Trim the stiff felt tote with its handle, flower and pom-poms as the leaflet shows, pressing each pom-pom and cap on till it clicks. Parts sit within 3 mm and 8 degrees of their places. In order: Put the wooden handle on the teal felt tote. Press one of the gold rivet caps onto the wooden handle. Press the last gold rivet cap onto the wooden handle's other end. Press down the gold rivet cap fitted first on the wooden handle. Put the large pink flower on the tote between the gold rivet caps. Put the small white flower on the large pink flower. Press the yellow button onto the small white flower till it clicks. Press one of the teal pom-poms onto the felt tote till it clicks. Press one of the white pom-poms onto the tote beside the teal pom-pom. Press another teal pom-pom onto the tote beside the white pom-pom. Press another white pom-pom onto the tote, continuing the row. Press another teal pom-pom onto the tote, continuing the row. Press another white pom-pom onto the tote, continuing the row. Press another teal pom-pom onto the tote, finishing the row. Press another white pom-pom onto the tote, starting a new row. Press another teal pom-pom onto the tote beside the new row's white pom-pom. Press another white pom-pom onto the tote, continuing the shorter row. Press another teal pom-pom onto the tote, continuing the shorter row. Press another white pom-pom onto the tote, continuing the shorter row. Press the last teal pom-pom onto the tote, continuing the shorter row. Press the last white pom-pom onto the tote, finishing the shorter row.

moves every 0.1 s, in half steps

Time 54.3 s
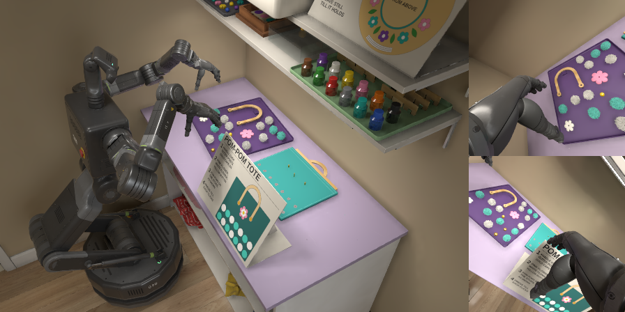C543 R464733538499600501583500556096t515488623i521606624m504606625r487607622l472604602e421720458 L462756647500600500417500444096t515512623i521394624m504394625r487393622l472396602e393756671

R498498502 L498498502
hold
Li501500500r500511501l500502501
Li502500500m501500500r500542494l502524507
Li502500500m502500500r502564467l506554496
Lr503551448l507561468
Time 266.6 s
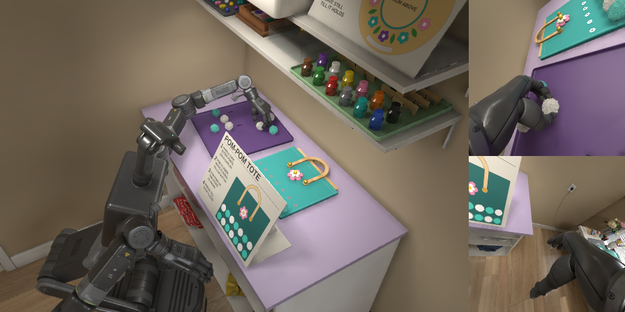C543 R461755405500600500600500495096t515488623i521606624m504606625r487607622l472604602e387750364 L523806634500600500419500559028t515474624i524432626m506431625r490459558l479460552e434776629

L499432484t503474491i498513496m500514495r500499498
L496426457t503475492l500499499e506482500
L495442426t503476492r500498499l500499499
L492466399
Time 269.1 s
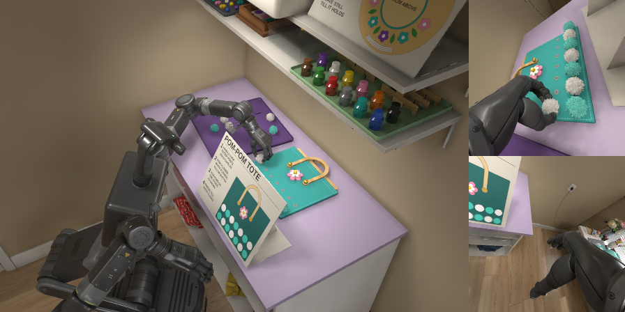C543 R461755405500600501600500495096t515488623i521606624m504606625r487607622l472604602e387750364 L520804572500600500419500559028t516474624i524432626m506431626r490457556l478458550e439775628

L499522501
L497528500
L499528501500500503500
Lt502471490m500515494
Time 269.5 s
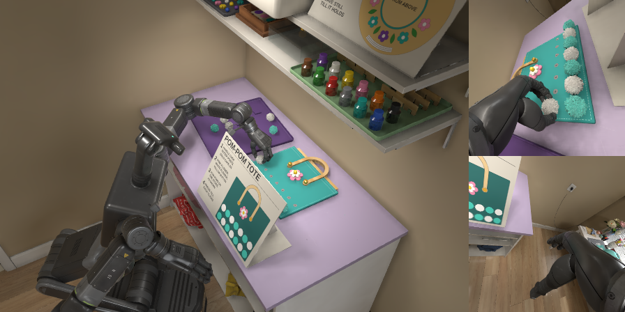C543 R461755405500600501600500495096t515488623i521606624m504606625r487607622l472604602e387750364 L520805572502600500419502559028t515475624i524432625m506431625r490457556l478458550e438775628

Lt503468489i498515495m500516494
Lt503467488i498516495m500517494
Lt503466487i498517495
L499518501t503465486m499518493
L499506501
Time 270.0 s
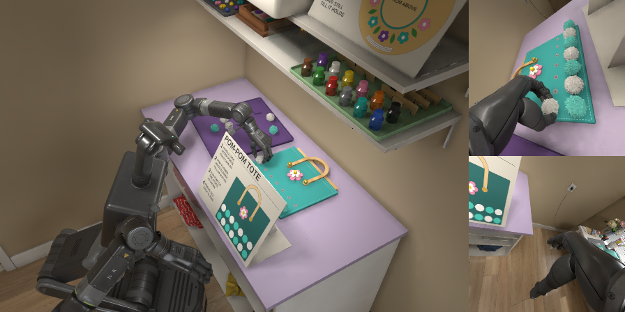C543 R461755405500600501600500495096t515488623i521606624m504606625r487607622l472604602e387750364 L521805572501600500419501559028t515475624i524433625m506431625r490457556l478458550e438775628

L499494501
L499486499
L499482499t503467487m500517493
Lt503469489i497515495m500516494
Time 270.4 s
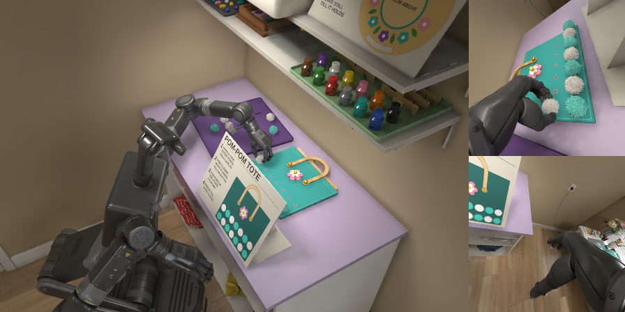C543 R461755405500600500600500495096t515488623i521606624m504606625r487607622l472604602e387750364 L521804572499600500419500559027t515474624i524433626m506432625r490457556l478458550e439775628

L497488500t503471490i498514495m500515494
Lt502473491i498513496m500514495
Lt502475492
Lm500513495
L497496500t501482496i498509498m500510497
L497502500t500495499i500503499m500503499
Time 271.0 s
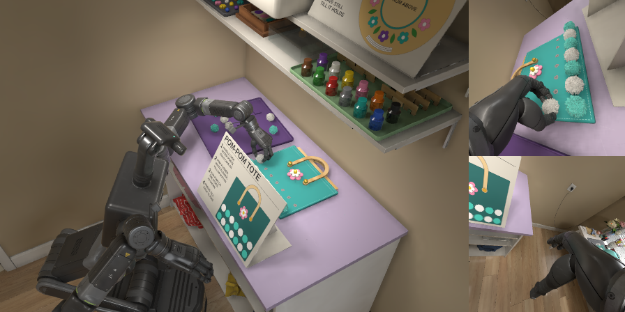C543 R461755405500600500600500495096t515488623i521606624m504606625r487607622l472604602e387750364 L521803572500600500419500559028t515475624i524432626m506431626r490457556l478458550e439775628

L497508500t500501500i500499500m500499500
Li500499500m500499500
L500502500t500502500i500497500m500498500
L500502500t500502500i500497500m500498500
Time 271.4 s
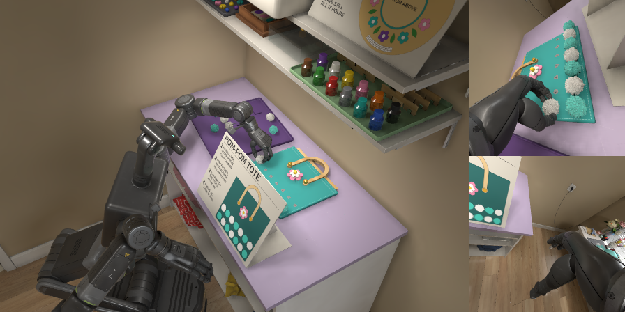C543 R461755405500600500600500495096t515488623i521606624m504606625r487607622l472604602e387750364 L520804572500600500419500559031t515476624i524431626m506429626r490457556l478458550e439775628

Lt500506500i500495500m500494500r500501502l500501501
Li500497500m500497500r500502504l501502505
Lt500503500m500499499r500501503l500501504
L499494501t500502500i500498500m500499499r500501506l501502504
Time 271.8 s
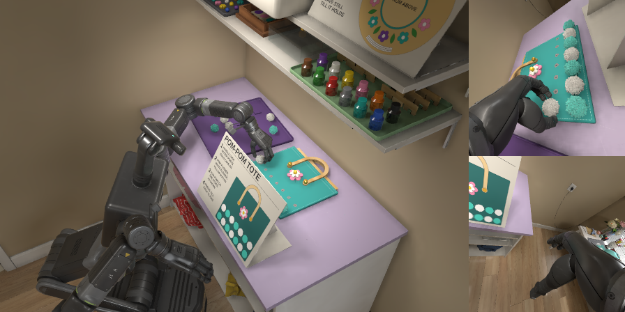C543 R461755405500600501600500495096t515488623i521606624m504606625r487607622l472604602e387750364 L521804572500600500419500559041t515482624i524426626m506425626r490459559l478460554e439775628

L500474506500498500500i499497500l500501504
L503456516500494500500l501501504
L513460545500484500500r500500502l500499503
L523480576500472500500r500500502l500500502
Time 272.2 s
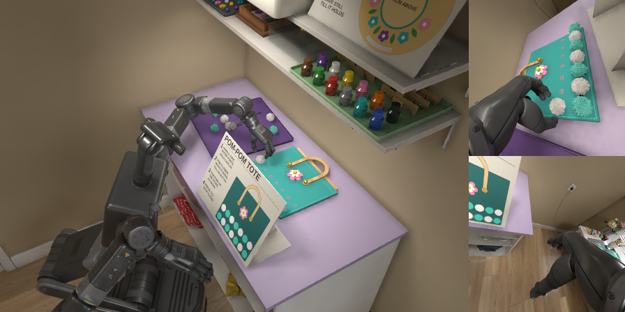C543 R461755405500600501600500495096t515488623i521606624m504606625r487607622l472604602e387750364 L522798576500600500417500555044t515483624i523424626m506424625r490459564l479461558e439774628

L529494595500466500500l500500501
L532498598500464500500r500500502
L530498596500464500500e490494504
L531498596501464499500
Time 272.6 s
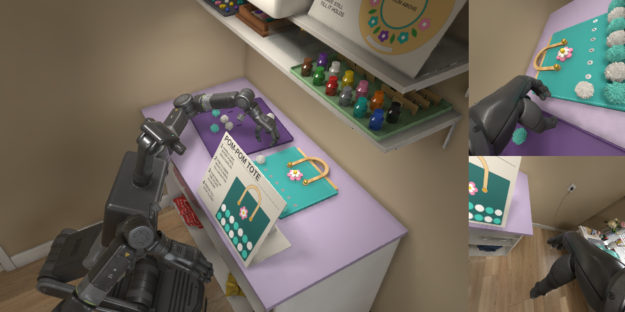C543 R461755405500600500600500495096t515488623i521606624m504606625r487607622l472604602e387750364 L528798595499600499406499534044t515483624i523423626m506424625r490459566l479461559e437774629

L530498599501462499500
L530500596501464499500
L530498596501464499500
L529498592501466499500
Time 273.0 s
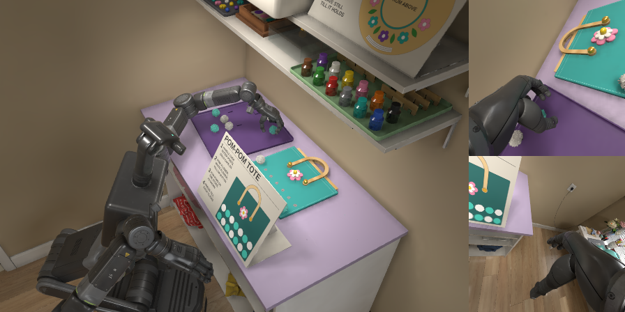C543 R461755405500600501600500495096t515488623i521606624m504606625r487607622l472604602e387750364 L534798614500600499401500510044t515483624i523423626m506424625r490459566l479461559e437774628

L524498578501470501500
L518498559501478501500
L508496530501488499500
hold
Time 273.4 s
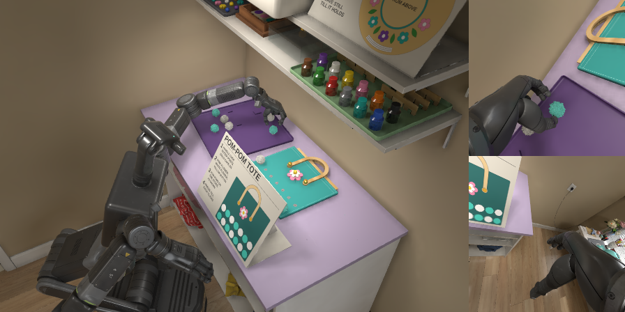C543 R461755405500600500600500495096t515488623i521606624m504606625r487607622l472604602e387750364 L538798626499600499400499494044t515483624i523423626m506424625r490459566l479461559e440774627

L499496499
hold
hold
L499510499
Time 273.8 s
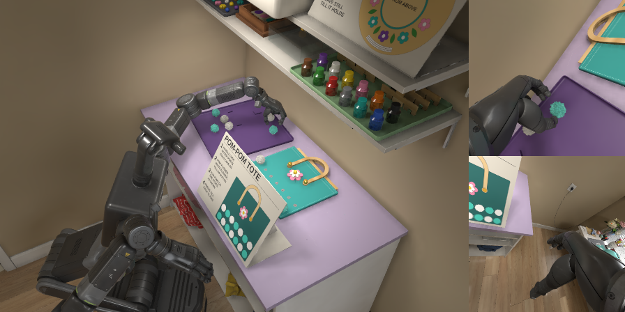C543 R461755405500600500600500495096t515488623i521606624m504606625r487607622l472604602e387750364 L539798626500600500400500494044t515483624i523423626m506424625r490459566l479461559e440774627

L499526499t500499500i500501500
L499540499t500497500i500502500m500501500
L499542499t500492499i500504499m500503499r500500498l500500499
L497530500t500497500i500502500m500501500r499500500l501500500
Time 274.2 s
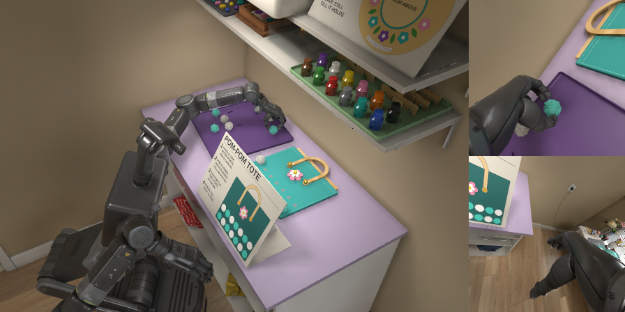C543 R461755405500600500600500495096t515488623i521606624m504606625r487607622l472604602e387750364 L539806626500600500400500494037t515478624i523426625m506426625r490459565l478461559e439775628

L497514500t500501500i501500500
Lr500500501l500500501
Lt500501500i500501500
Lt500496500i500506500m500505500
L499498499i500507500m500510500
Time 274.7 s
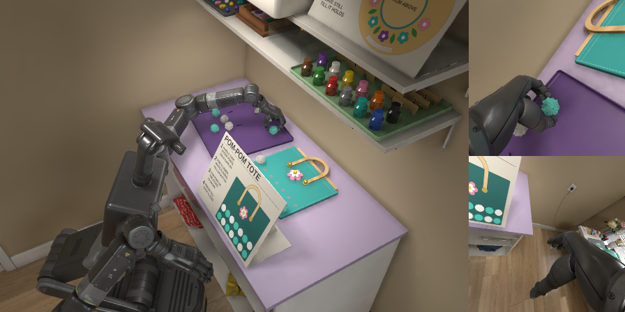C543 R461755405500600500600500495096t515488623i521606624m504606625r487607622l472604602e387750364 L539807626500600500400500494037t515479624i524428625m506426625r490459566l478461560e438776628

Lt500496500i500505500
Lt500501500i499500500m501501500
Lt501486497i499506499m500504498r500500498l501500499
Lt502475493i499510497m500508496r500500497l501500497
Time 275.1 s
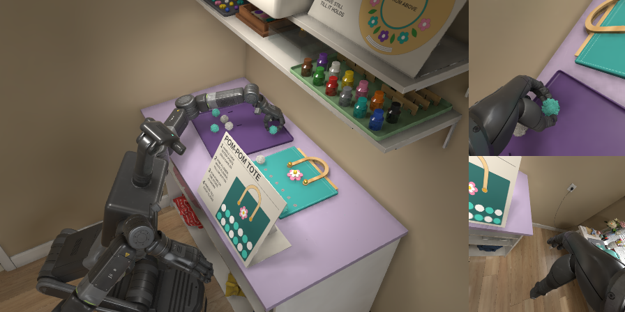C543 R461755405500600500600500495096t515488623i521606624m504606625r487607622l472604602e387750364 L539807626500600500400500494032t515478624i523431625m506431625r490459566l479461560e438776628

Lt502474492i499512497m500510496
Lt502475493i498513497m500512496r500500497l501500497
Lt502475492i498513496r500500497l501500497
Lt503474492i498514496m499513496
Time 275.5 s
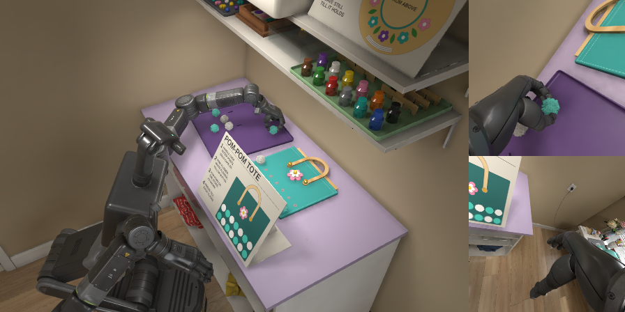C543 R461755405500600500600500495096t515488623i521606624m504606625r487607622l472604602e387750364 L539807626500600500400500494029t515475624i524432625m506431625r490460562l479461556e438776628

Lm499513495r500500497l500500498
L497492500t503472491i498514496l500500498
L497470500m500513495r500500497l500499498
L499444496t503471490i498515496l500499498
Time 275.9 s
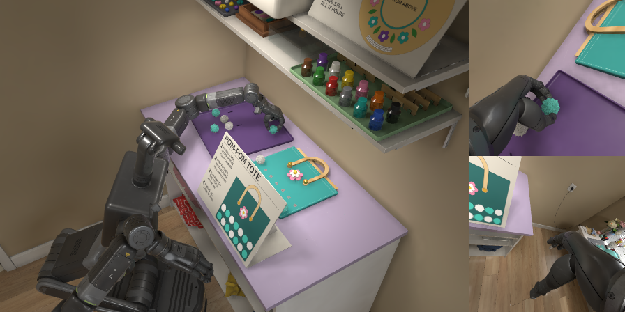C543 R461755405500600500600500495096t515488623i521606624m504606625r487607622l472604602e387750364 L538806627500600500400500494028t515475624i524432625m506432625r491460559l479461553e439775628

L495428477t504470490m500514495r499499498e513478496
L490432456t504470489i498515495l500499499
L484454426t504469489i497516495m500514494
L479478403r500499499l500499499
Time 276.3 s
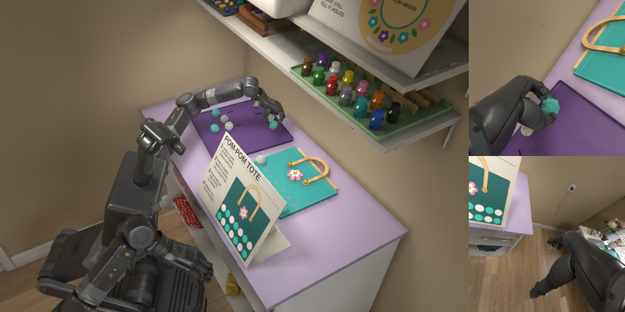C543 R461755405500600500600500495096t515488623i521606624m504606625r487607622l472604602e387750364 L537794621500600500400500494028t515475624i524432625m506432625r490459557l479460552e440772627

L476494393t504467488i497517495m499516494l500499499
L476498390t504468488m499515494r500499499
L476498390i498516495r500498499
L479496390t503469489
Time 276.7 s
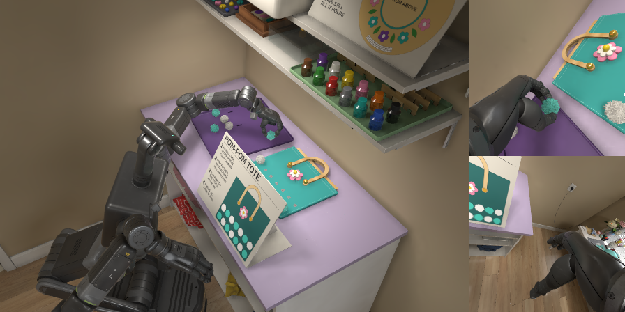C543 R461755405500600500600500495096t515488623i521606624m504606625r487607622l472604602e387750364 L533793597500600500400500494028t515475624i524432626m505432625r490458556l478458551e441772627

L477498391
L477498388t503470490m500514495e535486485
L477498391t503471490i498515495
L477496397t503472490m500513495
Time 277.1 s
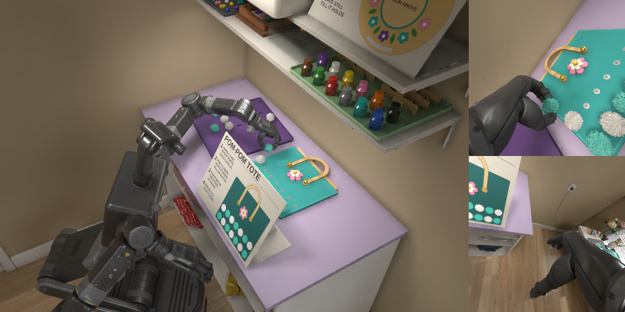C543 R461755405500600500600500495096t515488623i521606624m504606625r487607622l472604602e387750364 L529793576500600500400500494028t515475624i524432626m505432625r490457556l478458551e448770624

L481500410t503473491i498514496
L485500433m500512495
L491498463m500513495
hold
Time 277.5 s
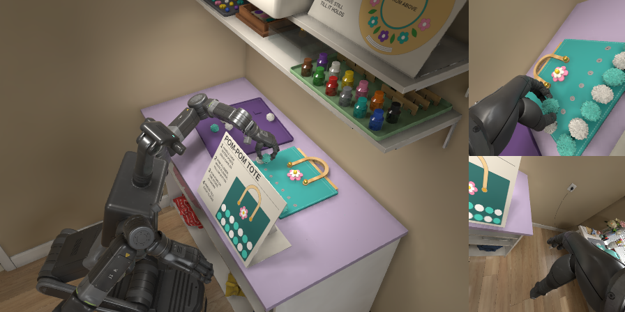C543 R461755405500600501600500495096t515488623i521606624m504606625r487607622l472604602e387750364 L526793562500600500400500494028t515475624i524432625m506432625r490457556l478458551e455769620

hold
hold
hold
hold
hold
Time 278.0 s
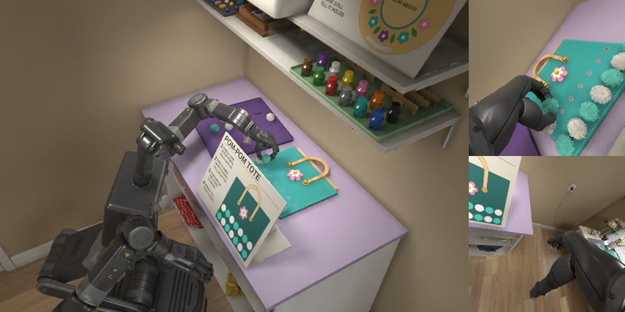C543 R461755405500600501600500495096t515488623i521606624m504606625r487607622l472604602e387750364 L526793562500600500400500494028t515475624i524432625m506432625r490457556l478458551e455769620

hold
hold
L497520503
L497542503
L497552503
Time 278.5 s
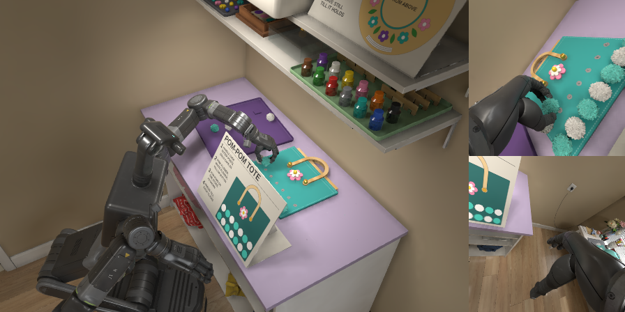C543 R461755405500600501600500495096t515488623i521606624m504606625r487607622l472604602e387750364 L526799562500600500400500494028t515475624i524432625m506432625r490457556l478458551e454770621

L499546501500498500500
L499536501
L497528500
L497522500
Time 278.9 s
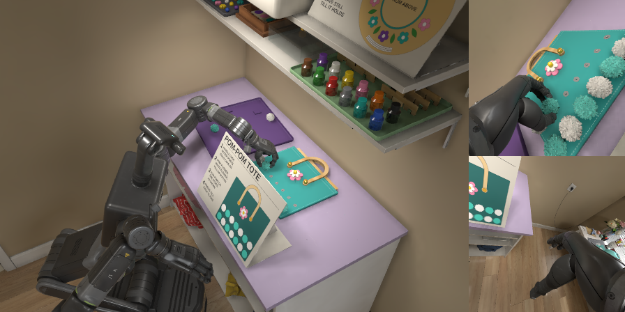C543 R461755405500600501600500495096t515488623i521606624m504606625r487607622l472604602e387750364 L526804562501600500400501493028t515475624i524432625m506432625r490457556l478458551e453773622

L499528501
L499530501t503471490i498516495
Lt503469489m500515495
Lt503467487i497517494m500516494
Lt504466487
hold
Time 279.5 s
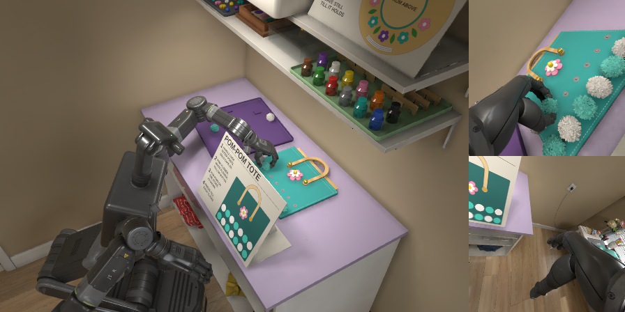C543 R461755404500600501600500495096t515488623i521606624m504606625r487607622l472604602e387750364 L526805562502600500400502493028t515475624i524432625m506432625r490457556l478458551e453774622

L499518501e499496501
L499506501
L499496501
L499486501
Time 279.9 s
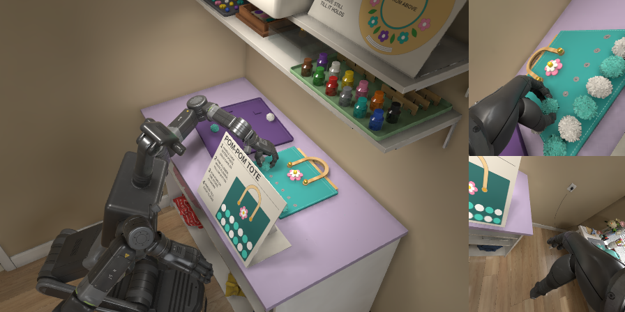C543 R461755405500600501600500495096t515488623i521606624m504606625r487607622l472604602e387750364 L526805562500600500400500493028t515475624i524432625m506432625r490457556l478458551e453772622

L497484503
L497484500
hold
L497490500t503468488i498517495m500515494
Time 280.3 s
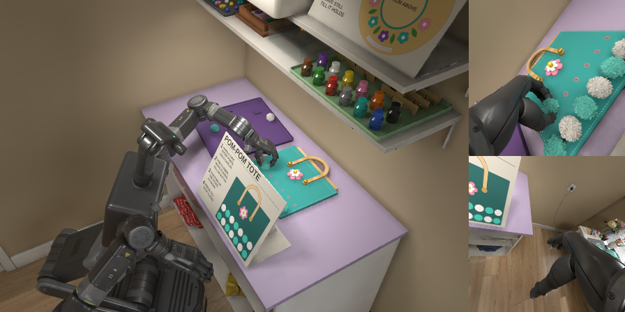C543 R461755405500600500600500495096t515488623i521606624m504606625r487607622l472604602e387750364 L526803562500600500400500493028t515475624i524432625m506432625r490457556l478458551e453772622

hold
Lt503470489i498516495
hold
L497496500t502477493i498512497m500511496
L497502500t500492498i499504499m500504499
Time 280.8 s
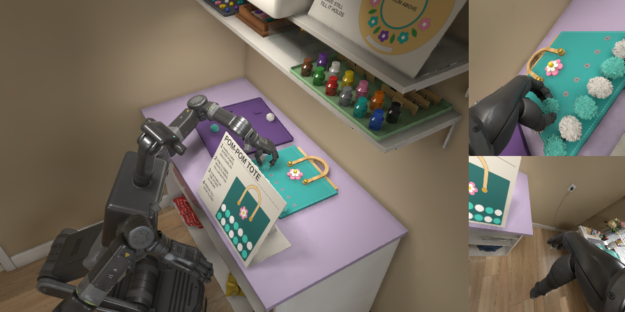C543 R461755405500600501600500495096t515488623i521606624m504606625r487607622l472604602e387750364 L526803562500600500400500493028t515475624i525432625m506432625r490457556l478458551e453772622

L497508500t500501500i500499500m500499500
L499508499t500501500i500499500m500499500
Lt500502500i500498500m500498500
Lt500502500i500498500m500498500
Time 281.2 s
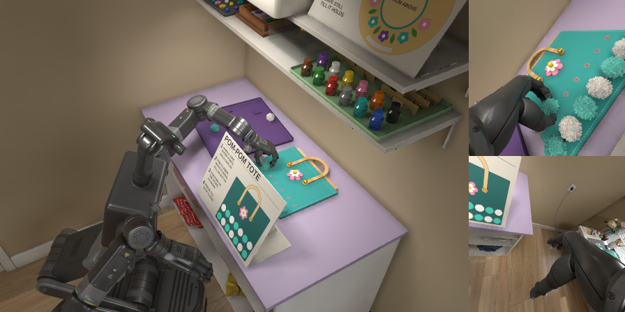C543 R461755405500600501600500495096t515488623i521606624m504606625r487607622l472604602e387750364 L526804562500600500400500493033t515477624i525430625m506429625r490457556l478458551e453772622

Lt500505500i500495500m500495500r500501501l500501501
L499500501t500505500i499496500m500494500r500501502
L498486507t500505500i499495500m500494500r500502506l501502505
L499462514t500502500m500498500r500501504l501501504
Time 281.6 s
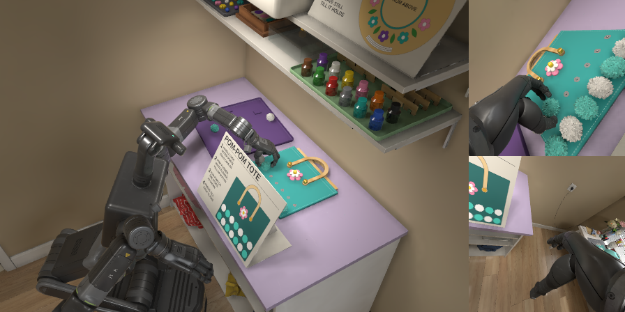C543 R461755405500600501600500495096t515488623i521606624m504606625r487607622l472604602e387750364 L526803563500600500400500493044t515483624i524425625m506423625r490459560l478460554e453772622

L502454538l501502504
L505468574r500502504l500500504
L503488605
L500496619
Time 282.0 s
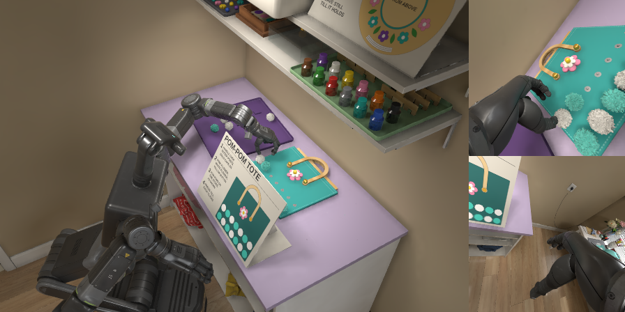C543 R461755405500600501600500495096t515488623i521606624m504606625r487607622l472604602e387750364 L527798578500600500400500493044t515483624i524424625m506423625r490461564l478461558e446772625

L486498615r500500502l500500502
L467498610
L448498606r500499501
L436496599
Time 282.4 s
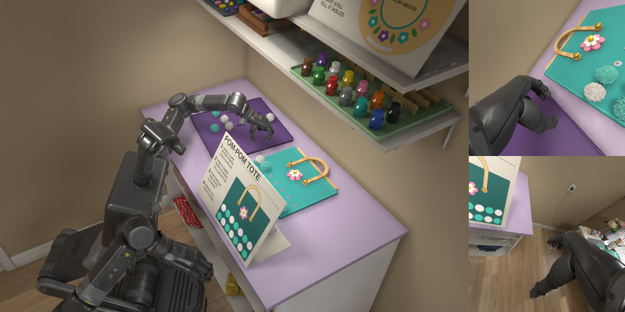C543 R461755405500600501600500495096t515488623i521606624m504606625r487607622l472604602e387750364 L520798599500600500400500493044t515483624i524424625m506423625r490460566l478461560e431774630

L427496593
L422498589
L421498585e406516504
L418498585
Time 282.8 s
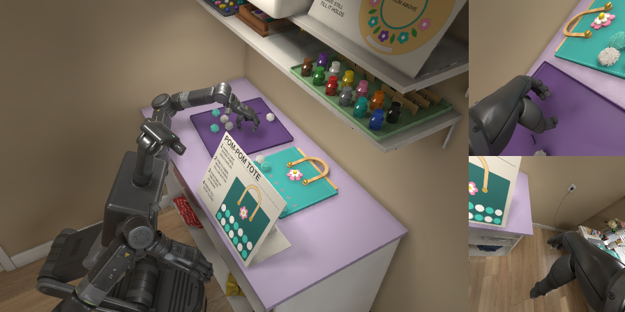C543 R461755405500600501600500495096t515488623i521606624m504606625r487607622l472604602e387750364 L505798617500600500400500493044t515483624i524424625m506423625r490460566l478461560e411776632

L417498581
L415498579
L421498571
L433498560e448518487
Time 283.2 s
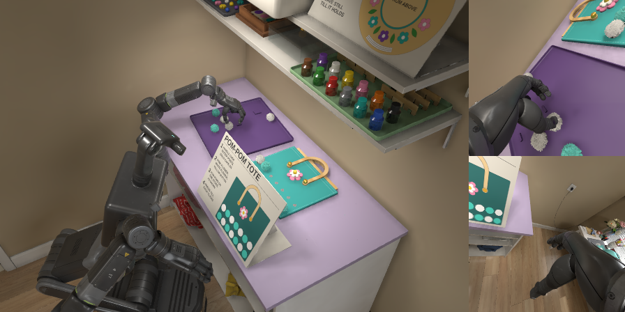C543 R461755405500600501600500495096t515488623i521606624m504606625r487607622l472604602e387750364 L489798632500600500400500493044t515483624i524424625m506423625r490460566l478461560e395779630

L453498540
L476498519
hold
L501498499
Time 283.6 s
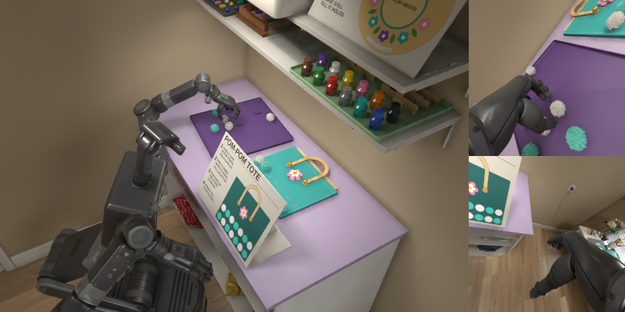C543 R461755405500600500600500495096t515488623i521606624m504606625r487607622l472604602e387750364 L485798636500600500400500493044t515483624i524424625m506423625r490460566l478461560e390781629

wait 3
L501498499
L503498497
hold
hold
